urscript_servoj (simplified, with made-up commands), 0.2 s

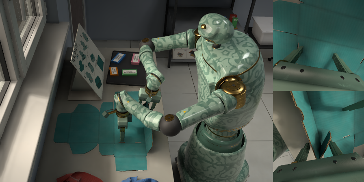R joints 92 15 -92 111 100 -112 47, 459 -8 760, 20 -2 -98, 98 -8 20, 61. L joints 95 24 -91 81 109 -98 84, 592 120 735, 1 0 -100, -6 -100 0, 100. Torso joints 174. Base. Camera 688 1274 1941, -11 -77 -63, -99 11 4
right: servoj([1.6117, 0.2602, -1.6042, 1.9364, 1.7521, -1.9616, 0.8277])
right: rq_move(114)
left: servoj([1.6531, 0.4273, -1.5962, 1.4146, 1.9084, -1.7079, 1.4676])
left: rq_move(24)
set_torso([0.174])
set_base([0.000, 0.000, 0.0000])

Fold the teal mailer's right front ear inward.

right: servoj([1.6232, 0.2544, -1.5987, 1.9218, 1.7643, -1.9649, 0.8194])
right: rq_move(143)
left: servoj([1.6312, 0.4273, -1.5973, 1.4054, 1.8884, -1.6878, 1.4466])
left: rq_move(23)
set_torso([0.173])
